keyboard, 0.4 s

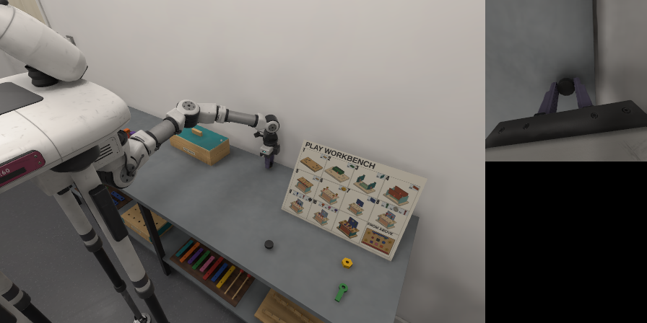R 110 805 1033, 0 100 0, 54 0 84, 30. Base. Camera 1651, -2 61 80, 100 3 0

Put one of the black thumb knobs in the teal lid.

> a21 r71 w1 q3 x9
